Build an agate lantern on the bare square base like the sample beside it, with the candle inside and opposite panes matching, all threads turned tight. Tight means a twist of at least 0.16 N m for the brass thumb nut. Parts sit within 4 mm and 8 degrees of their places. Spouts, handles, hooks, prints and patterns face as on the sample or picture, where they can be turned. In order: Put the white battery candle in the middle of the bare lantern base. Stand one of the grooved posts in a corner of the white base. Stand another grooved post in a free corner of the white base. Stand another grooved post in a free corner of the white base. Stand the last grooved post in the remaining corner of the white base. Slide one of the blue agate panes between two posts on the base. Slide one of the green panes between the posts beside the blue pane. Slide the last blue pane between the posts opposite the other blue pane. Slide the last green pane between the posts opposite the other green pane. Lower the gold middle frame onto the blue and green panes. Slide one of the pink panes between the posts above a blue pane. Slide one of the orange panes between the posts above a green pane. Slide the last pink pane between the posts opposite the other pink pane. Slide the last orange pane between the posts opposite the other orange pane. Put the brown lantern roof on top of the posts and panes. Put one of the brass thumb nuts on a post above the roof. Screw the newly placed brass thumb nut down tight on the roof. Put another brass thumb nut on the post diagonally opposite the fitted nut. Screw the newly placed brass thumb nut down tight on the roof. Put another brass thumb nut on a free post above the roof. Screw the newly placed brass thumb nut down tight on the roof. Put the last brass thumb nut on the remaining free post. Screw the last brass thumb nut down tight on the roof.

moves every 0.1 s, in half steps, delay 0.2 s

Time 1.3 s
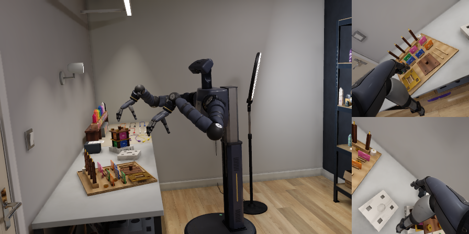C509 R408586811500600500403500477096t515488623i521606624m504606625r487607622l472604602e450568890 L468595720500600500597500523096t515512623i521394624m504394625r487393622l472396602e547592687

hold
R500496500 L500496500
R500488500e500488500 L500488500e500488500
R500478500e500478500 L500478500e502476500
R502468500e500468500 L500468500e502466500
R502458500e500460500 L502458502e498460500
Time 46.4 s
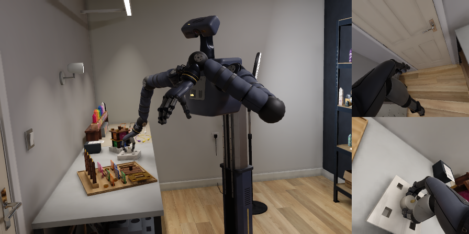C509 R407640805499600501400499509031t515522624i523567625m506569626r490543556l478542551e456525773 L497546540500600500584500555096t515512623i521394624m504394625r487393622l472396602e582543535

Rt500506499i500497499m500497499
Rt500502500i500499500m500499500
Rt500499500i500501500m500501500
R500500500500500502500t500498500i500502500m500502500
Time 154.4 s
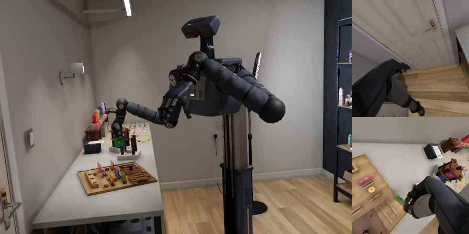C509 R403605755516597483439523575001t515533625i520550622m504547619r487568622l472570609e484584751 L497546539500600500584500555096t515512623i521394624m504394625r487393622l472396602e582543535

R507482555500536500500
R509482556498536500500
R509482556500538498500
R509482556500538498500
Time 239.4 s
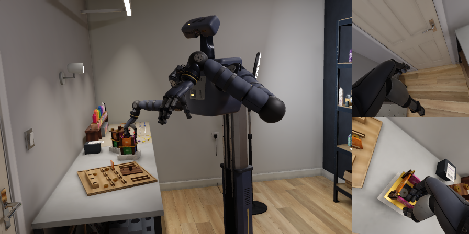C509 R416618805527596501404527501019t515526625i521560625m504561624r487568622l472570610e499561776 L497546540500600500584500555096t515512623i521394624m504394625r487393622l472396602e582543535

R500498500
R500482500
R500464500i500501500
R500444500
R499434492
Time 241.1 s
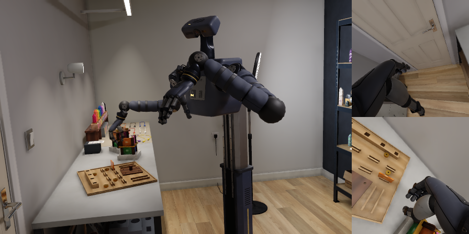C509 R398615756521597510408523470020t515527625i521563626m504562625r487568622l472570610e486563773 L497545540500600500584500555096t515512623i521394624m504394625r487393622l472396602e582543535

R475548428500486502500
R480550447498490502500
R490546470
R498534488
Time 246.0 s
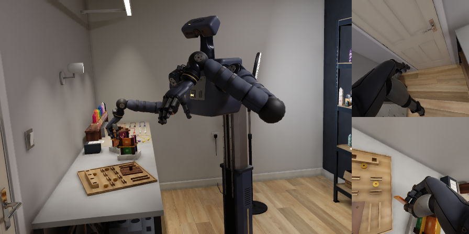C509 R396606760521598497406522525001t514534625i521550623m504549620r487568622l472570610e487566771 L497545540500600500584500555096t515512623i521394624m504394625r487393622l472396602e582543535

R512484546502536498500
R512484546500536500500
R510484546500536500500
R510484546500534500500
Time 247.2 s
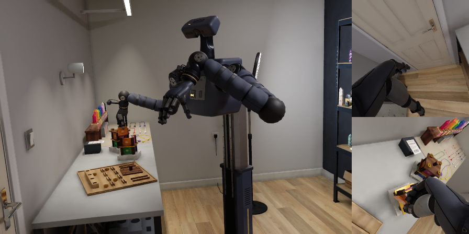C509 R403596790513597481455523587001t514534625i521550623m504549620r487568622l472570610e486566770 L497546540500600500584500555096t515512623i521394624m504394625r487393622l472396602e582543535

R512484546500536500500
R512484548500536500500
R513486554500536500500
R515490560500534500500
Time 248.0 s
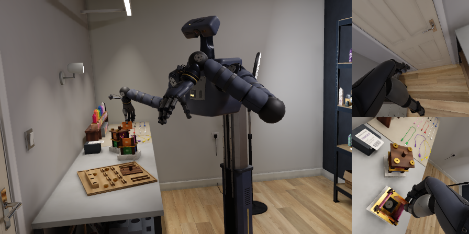C509 R408593813502597476502524597001t514534625i521550623m504549620r487568622l472570610e480561772 L497546540500600500584500555096t515512623i521394624m504394625r487393622l472396602e582543535

R501516504
hold
hold
hold
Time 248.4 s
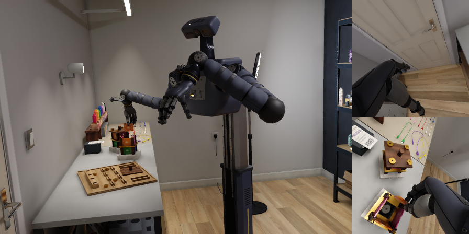C509 R409596816502597476504524597000t514534625i521550623m504549620r487568622l472570610e480561772 L497546539500600500584500555096t515512623i521394624m504394625r487393622l472396602e582543535

R498506500498500504500
R496512501495498507500
R498522502
R500528500
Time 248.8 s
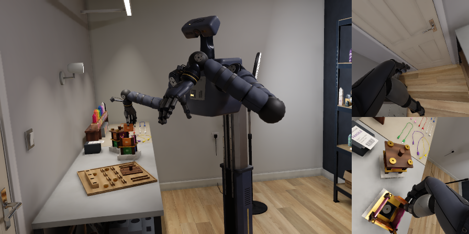C509 R408598816500597474503526597000t514534625i521550623m504549620r487568622l472570610e480562772 L497546540500600500584500555096t515512623i521394624m504394625r487393622l472396602e582543535

R500524500
R500516500
R500512500e504498502
R500512500
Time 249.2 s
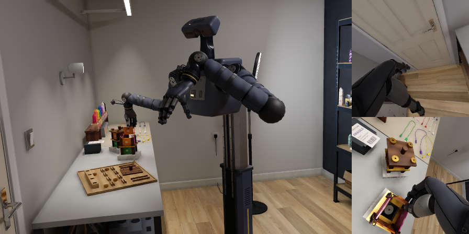C509 R408603816499597474502526597000t514534625i521550623m504549620r487568622l472570610e481564771 L497546540500600500584500555096t515512623i521394624m504394625r487393622l472396602e582543535

R500512500
R500514500498500502500
R502516500
R502520500500500500500
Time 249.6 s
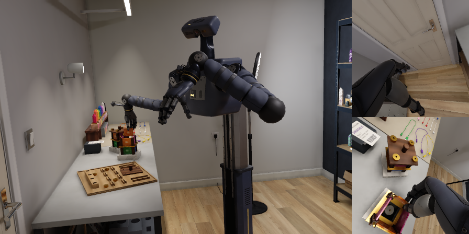C509 R408606816499596473502527596000t514534625i521550623m504549620r487568622l472570610e481564771 L497545540500600500584500555096t515512623i521394624m504394625r487393622l472396602e582543535

R502530500
R502538502
R502538502
R502532500
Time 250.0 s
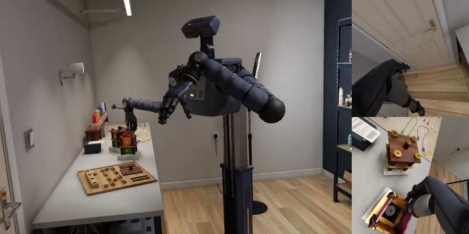C509 R408612816499596473502527596000t514534625i521550623m504549620r487568622l472570610e481566769 L497546539500600500584500555096t515512623i521394624m504394625r487393622l472396602e582543535

R502522500t501503499i500496498m500499499
R502514500t501505498i499495498m501498499
R502506500m501497499
Rt501508498
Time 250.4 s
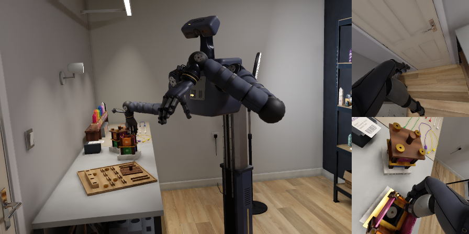C509 R409618816499596473502527596001t515533625i521550622m504549620r487568622l472570610e481567768 L497546539500600500584500555096t515512623i521394624m504394625r487393622l472396602e582543535

Rt501511497i500495498m500496498
hold
hold
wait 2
R502500500
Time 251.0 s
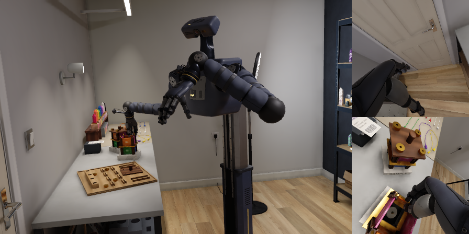C509 R409618816499596473502527596000t515533625i521549622m505548620r487568622l472570610e481567768 L497546539500600500584500555096t515512623i521394624m504394625r487393622l472396602e582543535

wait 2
Rt500495500i500504501m500504502
Rt501496499i499502500m500504501
Rt502497499i499502500
Rt501495500i500503500m500504501
Rt499496500i501504501m500505502
Rt499497500i501505501m500505502
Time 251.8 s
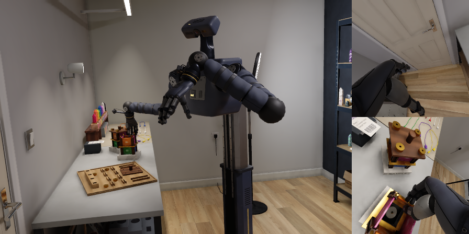C509 R409618816499596473502527596007t516530624i520552623m505552621r487568622l472570610e482567768 L497546540500600500584500555096t515512623i521394624m504394625r487393622l472396602e582543535

Rt499500500i500505502m499505502
Ri500505502m499505502
Ri500505502m499505502
hold
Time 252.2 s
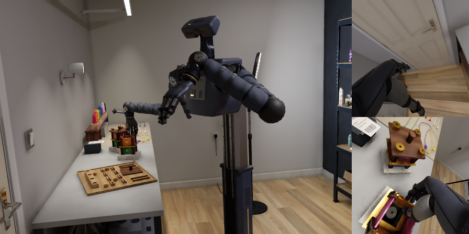C509 R409618816499596473502527596016t515527624i521558624m504558624r487568622l472570610e482567768 L497546539500600500584500555096t515512623i521394624m504394625r487393622l472396602e582543535

hold
R500488498i500501500
R500472498
R500460500
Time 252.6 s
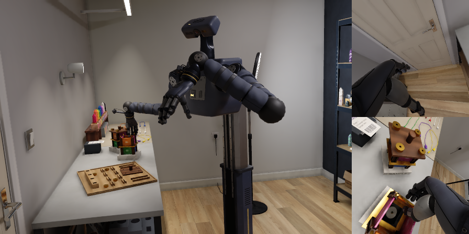C509 R409618816499596473502527596020t515527624i521561626m504562625r487568622l472570610e482567768 L497546540500600500584500555096t515512623i521394624m504394625r487393622l472396602e582543535

R500456500
R500464500
R500474500
R500486500
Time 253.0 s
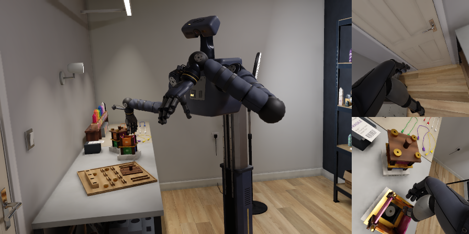C509 R409609816499596474502526596020t515527624i521562626m504562625r487568622l472570610e482565770 L497546539500600500584500555096t515512623i521394624m504394625r487393622l472396602e582543535

hold
hold
Rt500499500i500502500
Rt499491502i501513503m500507502r500495498l501499499
Rt499477502i502523503m501519503r501479485l503487495
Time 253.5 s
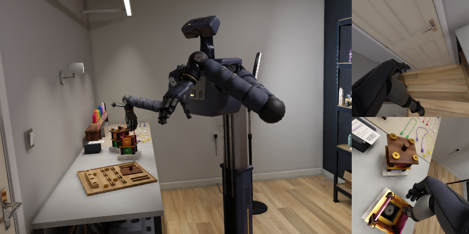C509 R409607816499596473502527596020t515527624i521562626m504562625r487568622l472570610e482565770 L497546540500600500584500555096t515512623i521394624m504394625r487393622l472396602e582543535

Rt500470500i502535500m502533502r502473467l506474480
Rt501470497i502530496m502533499r503479456l506472463
Ri501521496r502492464l504483458
Rt500489497m501514497r501499477l501494473
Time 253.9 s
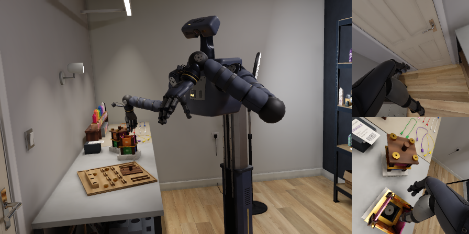C509 R409607816499596473502527596080t515499626i523596627m505592628r490541590l478544590e482565770 L497546539500600500584500555096t515512623i521394624m504394625r487393622l472396602e582543535

hold
Rr500500498l500500497
Rt500499500r500500498
Rt500504501i500497501m500499500l500501497
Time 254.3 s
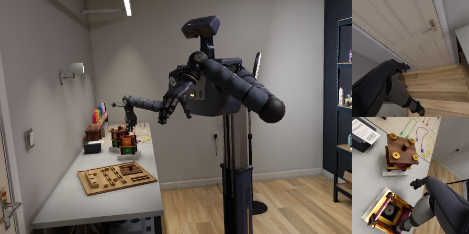C509 R409607816499596473502527596096t515488623i524606624m506606625r490540568l479538562e482565770 L497546539500600500584500555096t515512623i521394624m504394625r487393622l472396602e582543535

R500488498t500516502i500487501m500490500
R501472492t500517501i500486501m500488500
R505464474502498500500t500513500i500488500m500488500
R509464449502494500500t500511500i500490500m500488500e522508501
R510474425502488500500t500514500i500489500m500488500e531518496
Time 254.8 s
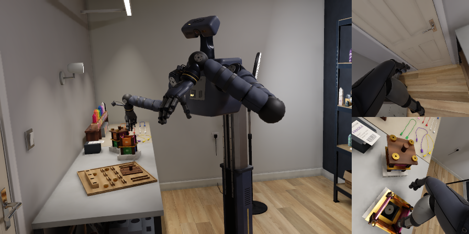C509 R409603815499596474502526596077t515503625i523592626m506596625r490540566l479539560e483565770 L497545540500600500584500555096t515512623i521394624m504394625r487393622l472396602e582543535

R514490407504482499500t500514500i500489500m500488500e534528488
R515506397506480499500t500505500i500489500m500488500e536532482
R513514395508476499500t500502500i500495500m500490500
R513518395508474501500t500502500i500495500m500495500
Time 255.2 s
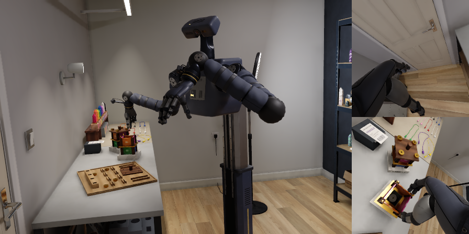C509 R412599798501597477492523597049t515517624i523580626m506582625r490540566l479539560e490570768 L497546539500600500584500555096t515512623i521394624m504394625r487393622l472396602e581543535

R513520395506474501500m500497500
R513518397506474501500t500499500i500498500
R513518397508474503500t500504499i500496499m500496499r500500499l500500499e524514489
R513518397508474503500t500501500i500499500m500499500r499500500e521510493
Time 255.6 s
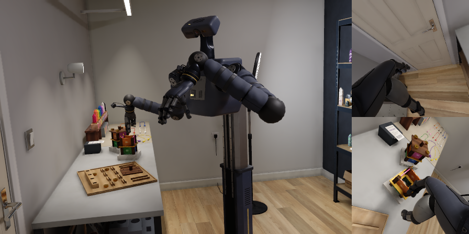C509 R415602775504599484473516595040t515519624i523574626m506574625r490540566l479539560e497576764 L497546539500600500584500555096t515512623i521394624m504394625r487393622l472396602e582543535

R515518397506474503500t500505499i500497499m500498499r500500499e513510490
R515520399506474503500t500500501i500501500m500501500r500500501e508512487
R515526401506474503500i500501500e504512486
R512536403505476505500l500500501e502512486
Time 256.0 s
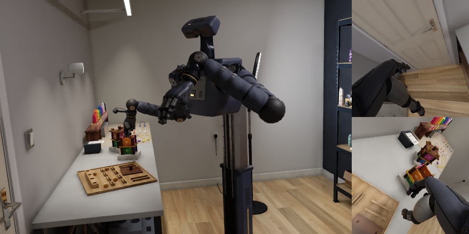C509 R418606752504600492455509589035t515522624i523571625m506572625r490540566l478539559e500578762 L497546539500600500584500555096t515512623i521394624m504394625r487393622l472396602e582543535

R512546407505476505500t500499500
R512558419505476505500
R511570431505480505500
R509574449504486502500r500500499
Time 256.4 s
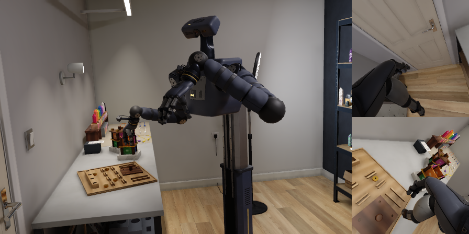C509 R421615732502600498439503579038t515520625i523573625m506573625r490540567l478539560e501581758 L497546539500600500584500555096t515512623i521394624m504394625r487393622l472396602e582543535

R504570470502490502500e508510487
R502558486e507504493
R501540496
R500522500
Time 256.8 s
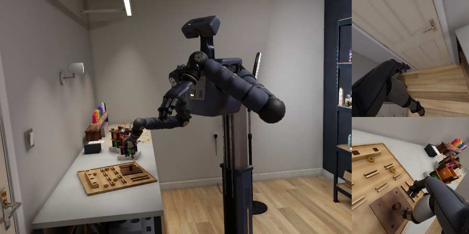C509 R422631722500600501431499572038t515520625i523573625m506573625r490540566l478539560e503584755 L497546539500600500584500555096t515512623i521394624m504394625r487393622l472396602e582543535

hold
hold
hold
R500500500
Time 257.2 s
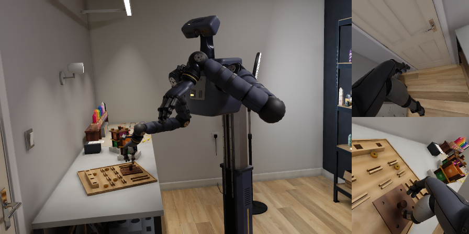C509 R422635722500600500431500572038t515520625i523573625m506573625r490540566l478539560e503584754 L497546539500600500584500555096t515512623i521394624m504394625r487393622l472396602e582543535

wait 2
R498500500
hold
R500500500
hold
R500502500
R502512502
R502520502
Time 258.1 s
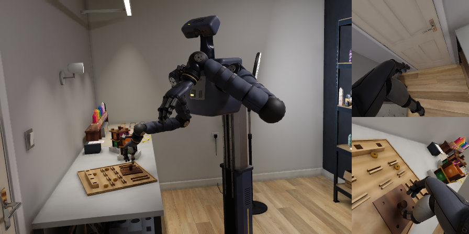C509 R422635722500600500431500572038t515520625i523573625m506573625r490540566l478539560e503585754 L497546539500600500584500555096t515512623i521394624m504394625r487393622l472396602e582543535

R502526500498500500500
R500526500
R500528500
R500526500
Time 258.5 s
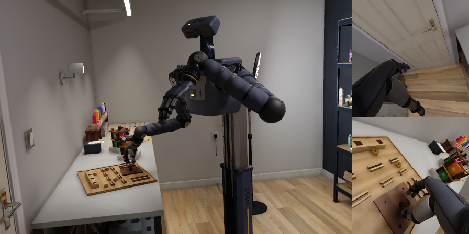C509 R422640722500600500431500572038t515520625i523573625m506573625r490540566l478539560e504585753 L497546539500600500584500555096t515512623i521394624m504394625r487393622l472396602e582543535

R500520500
R500512500
R500506500
hold
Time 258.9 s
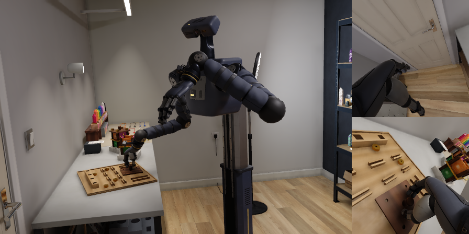C509 R422645722500600500431500572038t515520625i523573625m506573625r490540566l478539560e505586752 L497546539500600500584500555096t515512623i521394624m504394625r487393622l472396602e582543535

hold
Rt500502500i500499500m500499500
Rt500506500i500496500m500496500
hold
Rt500505500i500496500m500496500
Rt500505500i500496500m500496500
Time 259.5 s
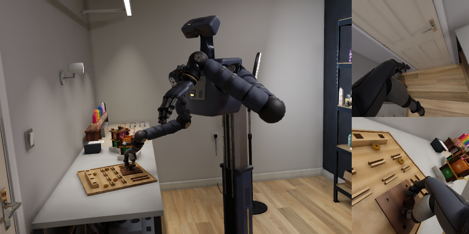C509 R422645722500600500431500572031t515524625i523570625m506570625r490540566l478539560e505586752 L497546539500600500584500555096t515512623i521394624m504394625r487393622l472396602e582543535

Rt500505500i500496500m500496500
Rt500505500i500496500m500496500
Rt500505500i500495500m500496500
Rt500505500m500496500
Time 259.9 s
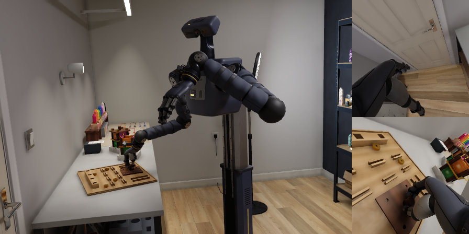C509 R422645722500600500431500572020t515530625i523565625m506565625r490540566l478539560e505586752 L497546539500600500584500555096t515512623i521394624m504394625r487393622l472396602e582543535

Rt500505500i500495500m500496500
Rt500500499i500495500m500496500
Rt500503499i500499500m500499500
Rt500508498i500498499m500498499l501500499
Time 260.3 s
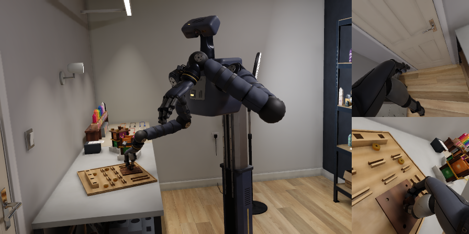C509 R422645722500600500431500572014t515532625i524561626m506562625r490540566l478539560e505586752 L497546539500600500584500555096t515512623i521394624m504394625r487393622l472396602e582543535

Rt501513496i499498498m500498498r500500497l501500497
Rt501514496i499496498m500496498
Rt501512496i499495498r500500497
Ri499494498m500494498r500500497l501500497
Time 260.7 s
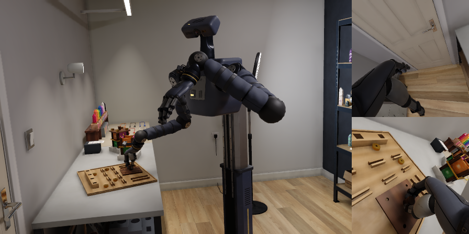C509 R422645722500600500431500572013t515535624i524562625m506563625r490540564l479539558e505586752 L497546539500600500584500555096t515512623i521394624m504394625r487393622l472396602e582543535

Rt501510497r500500497
Rr500500497
Rr500500497l500500498
R500494500
R500488500r500501498l500500498
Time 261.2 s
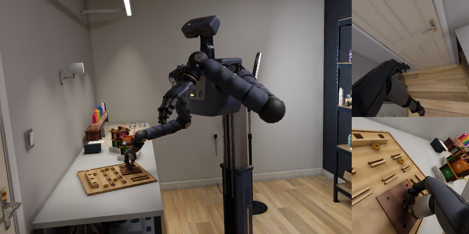C509 R422645722500600500431500572012t515535624i524561625m506562625r491540560l479539555e505586752 L497546539500600500584500555096t515512623i521394624m504394625r487393622l472396602e582543535

R500478500
R500468502e492492513
R499450506500496500500r499501499l500501499
R498432512500492500500
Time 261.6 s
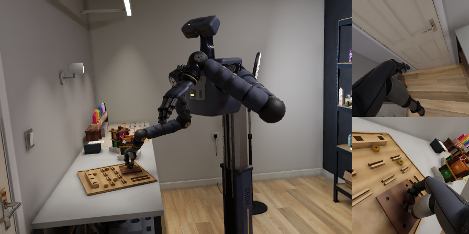C509 R422642722500600500431500572012t515535624i524561625m506562625r491540558l479539553e504585753 L497546539500600500584500555096t515512623i521394624m504394625r487393622l472396602e582543535

R496420528500484500500
R492414543500474500500r500501499l500501499
R491420555500468500500
R490432565500464500500e519420571
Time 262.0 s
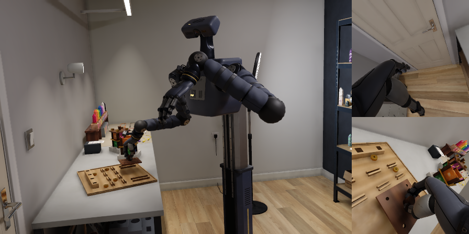C509 R421626726500600500425500566012t515535624i524561625m506562625r490541557l479540552e505577763 L497546539500600500584500555096t515512623i521394624m504394625r487393622l472396602e582543535

R487442573500464500500r500501499l500501499e526416566
R484450577500464500500e534430547
R485458583500464500500e546462520
R485464587500464500500e546490500
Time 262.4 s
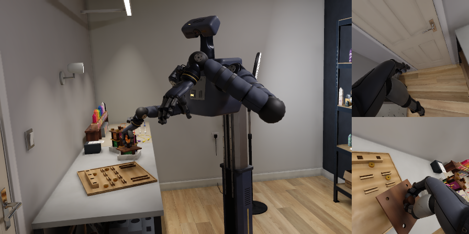C509 R419612741500600499410501543012t515535624i524561625m506562625r490542556l478541551e510561776 L497546540500600500584500555096t515512623i521394624m504394625r487393622l472396602e582543535

R485468589500462502500e535504492
R485472589502462502500e519510490
R484474591502464500500e501516490
R484474591500464500500e485512494
